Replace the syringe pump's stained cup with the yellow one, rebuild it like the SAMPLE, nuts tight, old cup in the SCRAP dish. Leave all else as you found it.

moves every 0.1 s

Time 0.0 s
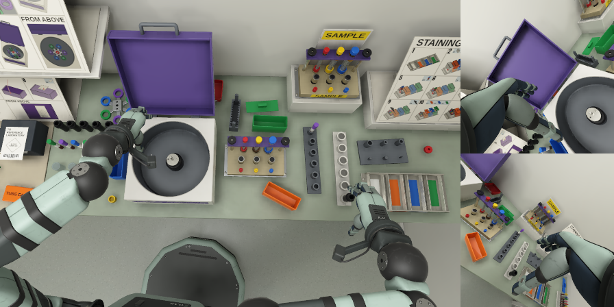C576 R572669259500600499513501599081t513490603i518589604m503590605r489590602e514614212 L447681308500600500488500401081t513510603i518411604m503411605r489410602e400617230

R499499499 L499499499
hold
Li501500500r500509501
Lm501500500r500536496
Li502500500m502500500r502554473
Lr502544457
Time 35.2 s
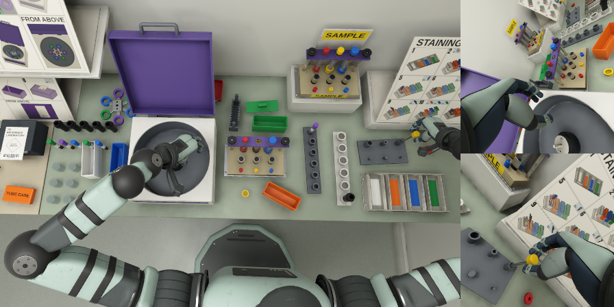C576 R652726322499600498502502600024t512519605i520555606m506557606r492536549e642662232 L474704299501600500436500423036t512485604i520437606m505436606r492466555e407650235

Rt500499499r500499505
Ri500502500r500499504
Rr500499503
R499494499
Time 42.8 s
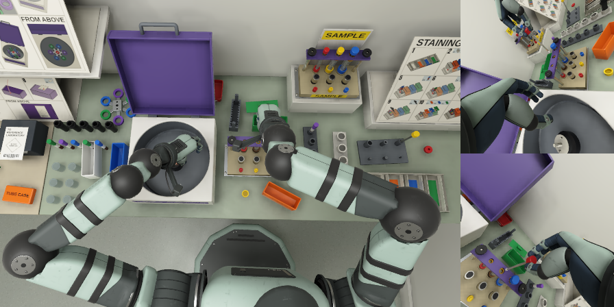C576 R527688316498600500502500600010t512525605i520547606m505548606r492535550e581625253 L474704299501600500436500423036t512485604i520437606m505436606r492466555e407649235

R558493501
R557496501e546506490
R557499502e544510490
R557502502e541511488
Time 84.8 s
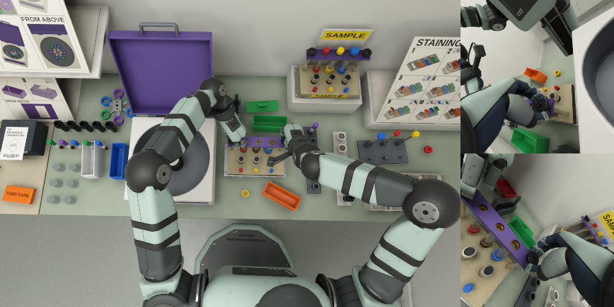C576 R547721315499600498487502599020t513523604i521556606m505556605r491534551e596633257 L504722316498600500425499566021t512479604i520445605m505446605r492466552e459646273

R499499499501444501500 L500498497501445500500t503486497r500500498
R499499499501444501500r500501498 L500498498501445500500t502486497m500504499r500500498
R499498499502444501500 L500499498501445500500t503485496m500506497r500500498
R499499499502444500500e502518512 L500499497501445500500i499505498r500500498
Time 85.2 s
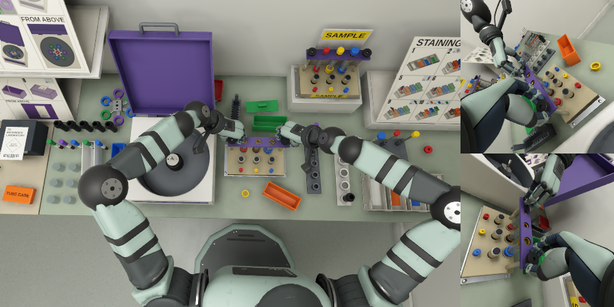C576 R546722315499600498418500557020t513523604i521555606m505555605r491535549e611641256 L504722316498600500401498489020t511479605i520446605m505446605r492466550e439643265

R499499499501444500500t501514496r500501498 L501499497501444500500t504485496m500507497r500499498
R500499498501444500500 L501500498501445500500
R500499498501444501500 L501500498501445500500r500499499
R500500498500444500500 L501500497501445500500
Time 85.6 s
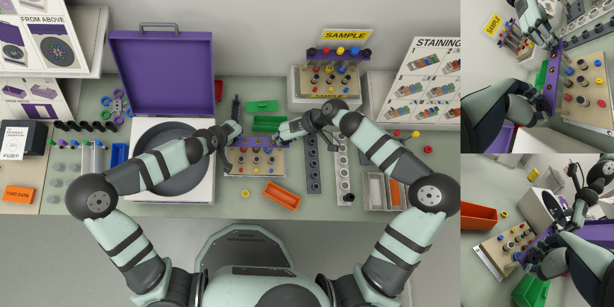C576 R546721315499600499403499477020t513523604i521555606m505555605r491536547e602645265 L503721316499600500441499419020t511478604i519445605m505445605r492465548e440637260

R500500498500445500500 L501500497501446500500
R500500498500446500500 L501500498500446501500m500509497r500499499
R500500498501446500500 L501500498500445501500e568496508
R500500498501449500500 L501500498501448501500
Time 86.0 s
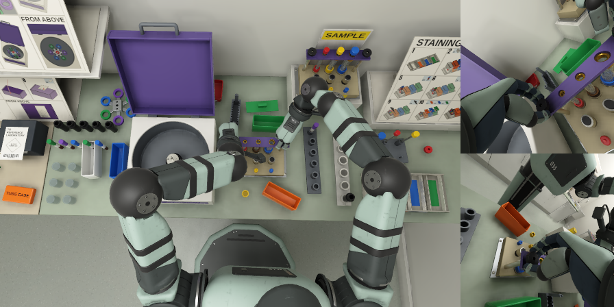C576 R546721315499600500450499413020t513523604i521555606m505555605r491536547e581650273 L503721316499600500518500402020t512477604i520444605m505445606r492464547e465631262

R500500498500458500500 L501500498501457501500
R500500498500471500500 L501500498500470501500
R500500498500486499500 L501500498500485500500t502489497m500507497e520504500
Lt502488497m500508497
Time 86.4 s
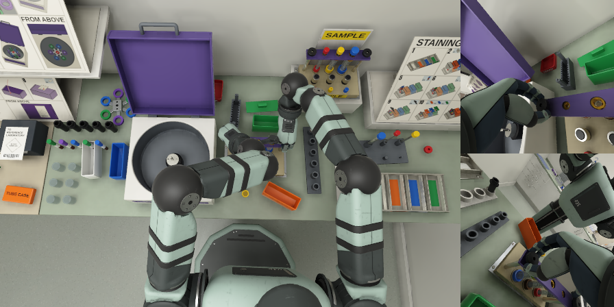C576 R546721315499600499493499400020t513523604i521555606m505555605r491536547e570654274 L504721316499600500560501420020t513477604i520444605m505445606r492464547e480633263

Lt502489497
Lt502488497
R501499498500503500500t500508498i499495499m500497499 L501499499500503500500t501493498i500504499m500505498
R501499498500509500500t500501500i500499500m500499500 L501499498500509500500t500499500i500501500m500501500
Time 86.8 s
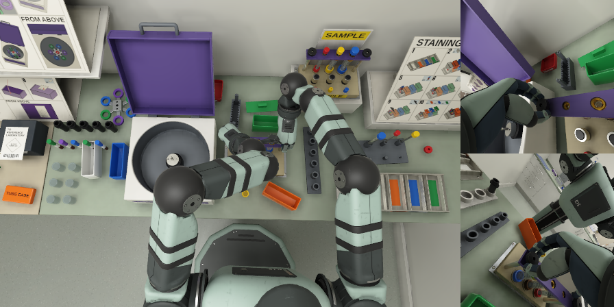C576 R546721315500600499492499400020t513523604i521555606m505555605r491536547e570654274 L504721316499600500559501419020t513477604i520444605m505445606r492464547e480632263

R501499498500521500500t500499500i500501500m500501500 L501499498500521500500t500501500i500499500m500499500
R500499498500538500500 L501499499499538500500
R500500498500550500500t501500500i500501500m500501500 L501500499499550500500t500501500i500499500m500499500
R500499498500553500500t501500500i500501500m500501500 L501500498499554499500t500501500
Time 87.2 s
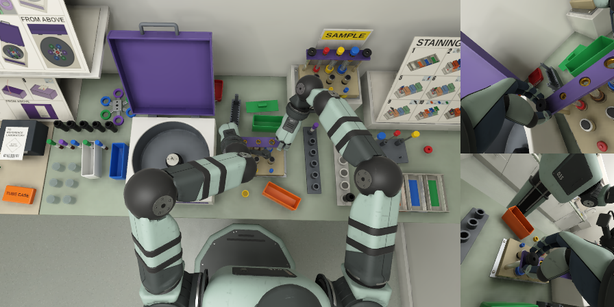C576 R546722315500600499444499417024t513520604i521556606m505557605r491536547e582650272 L504721316499600500512500401024t513479604i520442605m505443606r492464547e465629261

R500498499500553500500t501497500i500504500m500504500 L500499498499553499500t500504500i500496500m500497500
R500498499500553500500t501496500i500504500e548493482 L501498498500553499500m500497499
R500498499500553500500 L501499498500554500500i500498500m500497499
R501499499500553500500t500499500i499503500r500499504 L500499499500555500500i500501500e470523505
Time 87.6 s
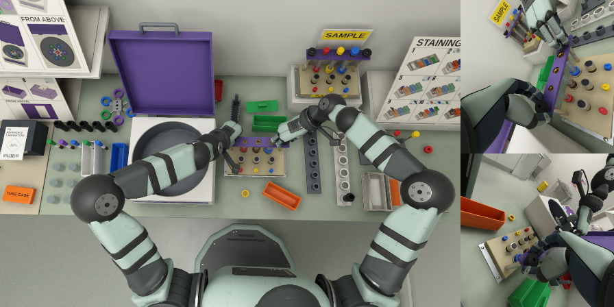C576 R546721315500600499402500482031t514517604i521560606m505560605r491536547e603645264 L504721316499600499438499422031t513482604i520439605m505440605r492464547e441635260

R500499500500555500500t499500500i499501500 L500499500500556499500i500501500r500501504
R500499500500555500500r500500505 L500500500500556499500
R500499499500555500500r500499505 L499500499500556500500i500499500r500501505
R500499499500556500500 L499499499499556500500r500501505
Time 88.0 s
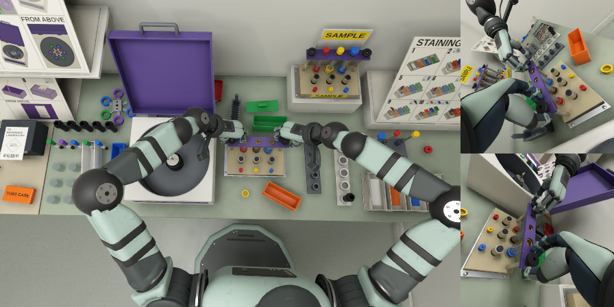C576 R546721314500600498420501560032t513517604i520561606m505561605r491535553e612642256 L504721316499600500400499493031t513483604i520440605m505439605r492465551e441642265

R500499500500556500500 L499500499499556500500
R499500500500555500500r500500501 L499500498499556500500
R499500500500555500500e445483512 L499500498499555500500r500500501
R499499500500556499500 L499500498499555500500r500500501
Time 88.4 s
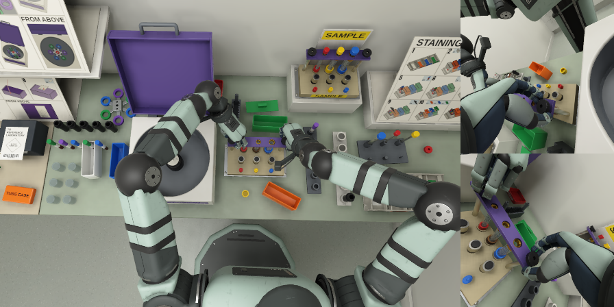C576 R547721315499600499490501599032t513517604i520561606m505561605r491534555e595633258 L504722316499600500428499570032t513483604i520439605m505439605r492466555e459646274

R499499499499555499500 L499499498499554500500
R499500499500549500500 L499499498499548500500
R499500499500539500500 L500499499499538501500
R500500498500522500500 L500499499500521501500
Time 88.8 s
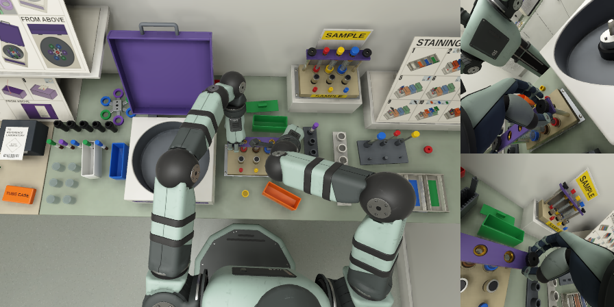C576 R546721315499600499558501582032t513517604i520561606m505561605r491534555e572633261 L504721316499600500491500600032t513483604i520439605m505439605r492466555e477652277

R500500498500508500500
hold
hold
R500499499500498500500t500502500i500496499m500498500 L500500498500499500500t500498500i500502500m500502500
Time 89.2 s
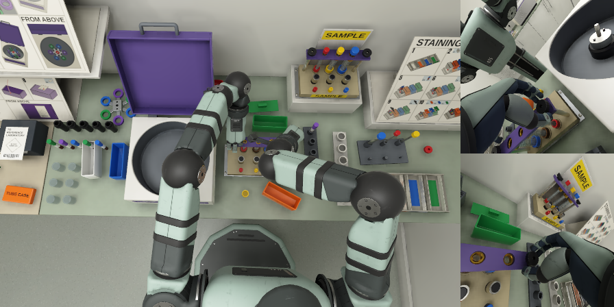C576 R546721315499600499563501577032t513517604i520561606m505561605r491534555e570633262 L504721316498600500497500600032t513483604i520439605m505439605r492466555e478652277

Rt500505500i500493499m500495500 L501500498500498500500t500495500i500505500m500505500
R501499500500498500500i500494500 L501499499500497500500
R501500499500497500500t500505500i500501500m500495500 L500499499t500495500i500505500m501505500
R500500498500497500500t500504500i500502500m500495500 L499500498500498500500t499501500i500505500m501505500
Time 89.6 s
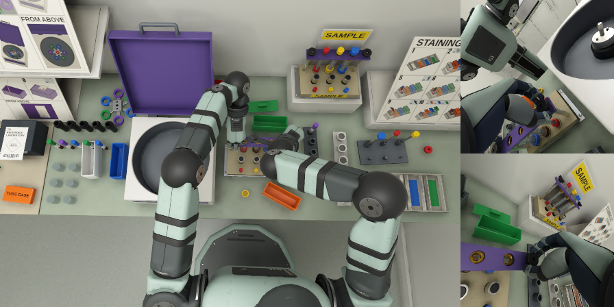C576 R546721315499600499560501580023t513521605i520557606m505556605r491534555e571633261 L504721316499600500494500600023t513479605i520443605m505443605r492466555e478652277

R500499498500497500500t500501500i500497500m500499500 L500499498500496500500i499500500m500505500
R500499499500491500500t500506498i499494499m500497498r500500499 L500499498500491500500t500494499i499501500m500502499
R500500499500482500500t500509497i499492498m500495497r500500497 L500500499501482500500t501487497i499503499m499503498r500500498
R500500499500467501500i499494499 L500500499501466500500t501486496i500506498m500505497
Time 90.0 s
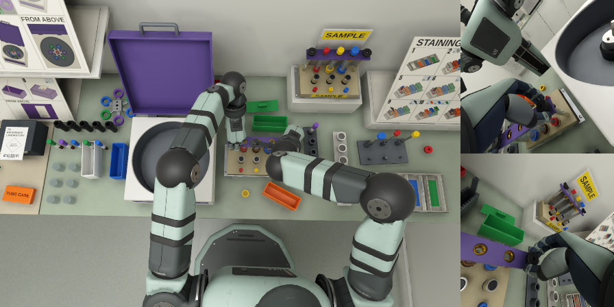C576 R546721315500600499548501588021t513522604i520556605m505555605r491534554e575632261 L504722316499600500479500598022t512479604i519444606m505445605r492466555e474651277

R500499498500453501500t500510498m500495499 L500499498501452500500t502490498i500505499m500505498r500500497
R500499498501446501500r500500498 L500499497501447500500t502490498i499506499m500506498
R499499498501444501500r500500498 L501499498501445500500t503488498r500500498e449489487
R499499498501444501500i499493498m500494498r500500498 L501499498501444500500t503486497i499506498m499506498r500500498
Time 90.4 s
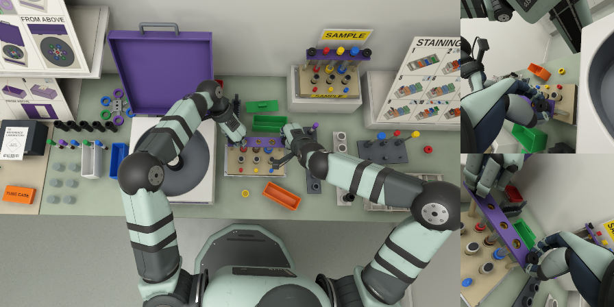C576 R547721315499600498475502597020t513523604i520556606m505556605r491534551e599633257 L504722316498600500417499556021t511479605i520446605m505446605r492466552e455645272

R499499499501444500500t500510497r500500498 L500499498501445500500t503483496r500500498
R499499499501444500500r500501498 L500499498501445500500m500506498r500500498
R499499499501444501500t501511497r500501498 L500499498501445500500t504484496r500500498
R500499498501443501500t501512497r500501498 L501499497501445500500i499506498r500499498
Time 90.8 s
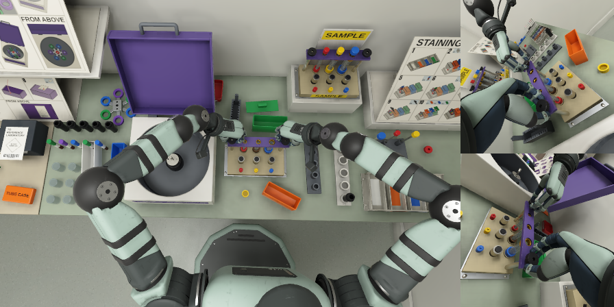C576 R546721315500600498411501546020t512522604i520555605m505555605r491535549e610641257 L504721316498600500403498477020t511478605i520446605m505446605r492466550e438642263

R500500498502444501500t501514496i499493498m500494497 L501499497501445500500
R500500498501444500500m500493497r500501499 L501500497501444500500
R500500498501444500500m500494498r500501499 L501500497501444500500t505485496i499507498r500499499e532483501
R500500498500445500500 L501500498501446500500
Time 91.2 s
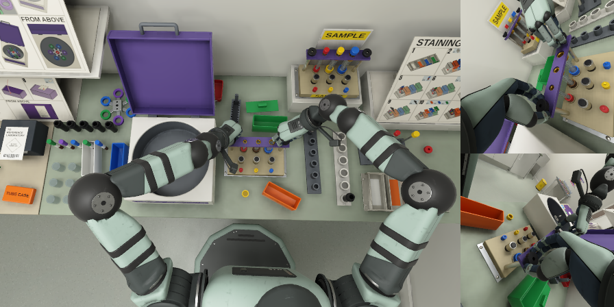C576 R546721315500600499406499465020t513523604i520555605m505555605r491536547e598645266 L503721316499600500452499412020t511477604i520445605m505445605r492465548e443635260

R501500498500446500500 L501500498500447501500
R501500498500446500500 L501500498500446501500
R501500497500447500500 L501500498501445501500
R500500497500455500500 L501500498501453501500
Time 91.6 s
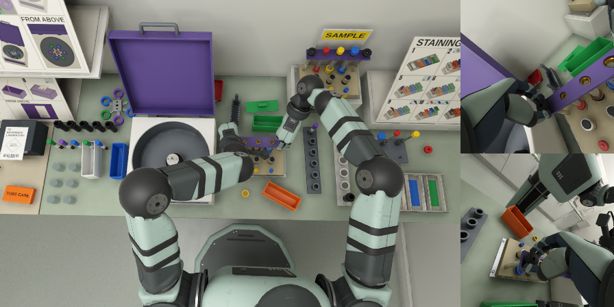C576 R546721315499600499461499408020t513523604i520555605m505555605r491536547e578651273 L503721316499600500529500404020t513478605i520444605m506445605r492464548e469630262

R500500498500465500500 L502500498501464501500
R500500498500480500500 L502500498500479501500
hold
L501500498
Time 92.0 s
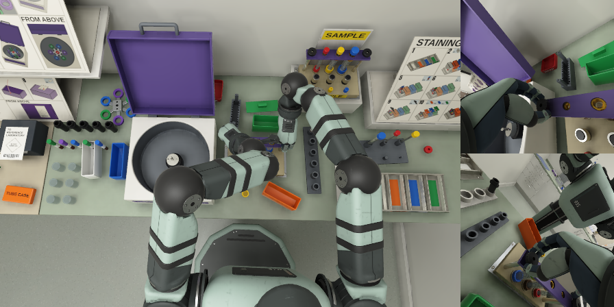C576 R546721315499600499493499400020t513523604i520555605m505555605r491536547e571654274 L504721316499600500560501420020t513477605i520444605m506445605r492464548e480632263

Rt500511497i500494498
Rt500510498i500495499m500495498 L501500498500501500500t501489497i499507498m499506498r500499499
R501500498500506500500t500504499i500498499m500498499 L501499498500506500500t500496499i500503499m500502499r500500499
R501499498500514499500t500501500i499501500m500501500 L501499498500514500500t500501500i500499500m501500500r500501500e485499502
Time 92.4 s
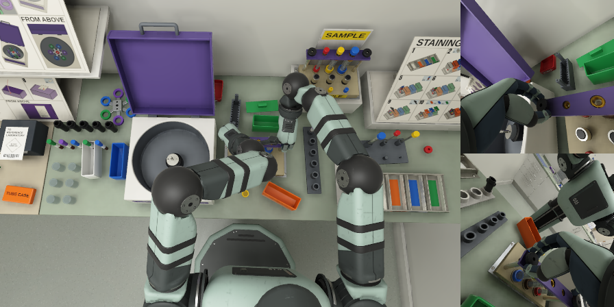C576 R546721315499600499487499401021t512522604i521555605m505555605r491536547e571654274 L504721316498600500555501416021t513478604i520443605m505444606r492464547e479632263

R501499498500531500500t501500500 L501500499499531500500m500499500r500501501
R500500499500546500500t501500500i499501500m500501500 L501500499499547500500t500501500r500500501
R500499499500553500500t501499500i500501500m500501500 L501499498499553499500t500501500i500499500m500499500
R500498499500553500500t501498500i500503500m500502500 L500499498499553499500t500503500i500497500m500498500
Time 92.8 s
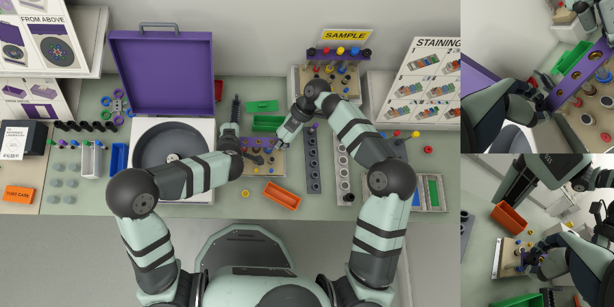C576 R546721315500600499427499431024t512520604i520557605m505557605r491536547e585649272 L504721316499600500490499400025t513479605i520442605m505442606r492464548e460630261

R500498499500553500500t501496500i500505500m500504500e548490482 L500499498499554499500t500504500i500496500m501496499
R500499499500553500500i500504500m500503500 L501499498500554500500i500497500
R500499499500553500500t500499500m500503500r500499503 L500499499500554500500i500499500
R500499499500554500500m500501500r500498505 L500499499500555500500m500499500r500501503
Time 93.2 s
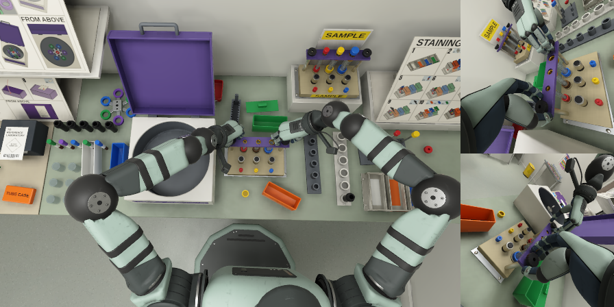C576 R546721315500600499400500504031t513517604i520561605m505561605r491535548e605644263 L504721316498600500422498437032t513483605i520439605m506438605r492464548e439637260

R500499500499555500500r500498506 L500499500500556499500t499500500m499500500r500501504
R500499500499556500500r500499505 L500499500500556499500r500501505
R500499500500556500500r500500504e498488492 L499500499499556500500r500501504
R500499499500556499500 L499500498499556500500r500501503
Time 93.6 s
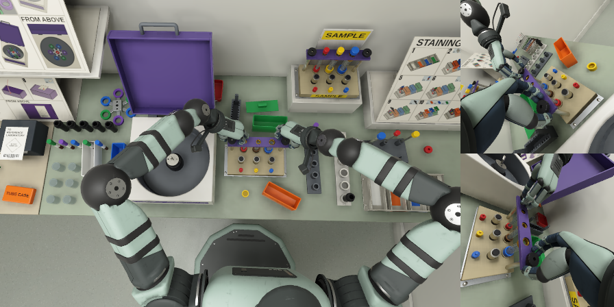C576 R546721315500600498436501577031t513518604i520561605m505561605r491534554e611640256 L504721316499600500401499516032t513483605i520439605m505438605r492466554e443642266

R500499499500555499500 L500500498499556500500r500500502
R499499499500555500500 L499500499499556500500
R499500500500556500500 L499499499499555500500r500500501
R499500500500556499500e434495513 L499499498499555500500
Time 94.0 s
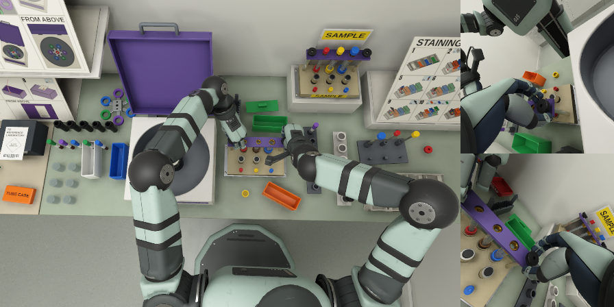C576 R547721315500600499513501599031t513518604i520561605m505561605r491534555e590631258 L504721316499600500446499584032t512483605i520439605m505438605r492466555e463647275

R499499500500551499500 L499500498499550500500
R500500499500544500500 L500500498499543501500
R500500498500529500500 L500499498500528501500
R500500498500513500500 L500499498500512500500
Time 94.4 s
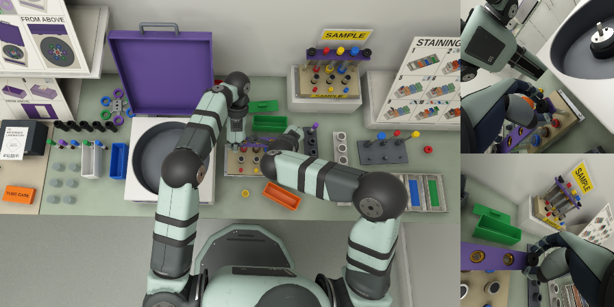C576 R546721315499600499562501578031t513518604i520561605m505561605r491534555e570633261 L504721316499600500497500600032t512483605i520439605m505438605r492466555e478652276

L500499498
hold
Ri500499500m500499500 Lt500499500i500501500
R500499499500499500500t499504500i500496500m500495500 L500500499500498500500t500496500i500504500m500504500
R500499499500498500500t499505500i500495500m500495500 Lt500495500i500505500m500505500
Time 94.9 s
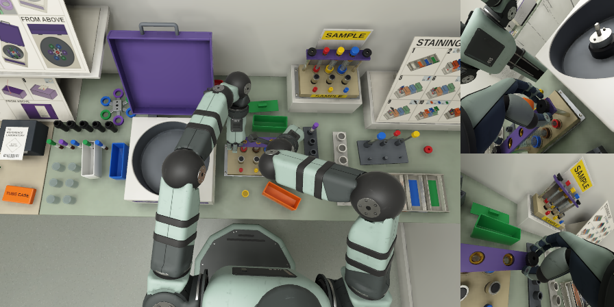C576 R546721315500600499563501578029t513518604i520560605m505560605r491534555e570633262 L504721316499600500497500600029t513482605i520440605m505439605r492466555e478652276

R500499499500497500500i500495500m500495500 L500499499500498500500t500495500i500505500
R500499499t500504500i500495500m500495500 L500499498500497500500t500501500i500505500m500505500
R500499499500498500500t500501500i500499500m500499500 L500499498500497500500t500501500i500501500m500505500
R500499499500497500500t501506498i500498499m500497498 L500499498501498500500m500505500
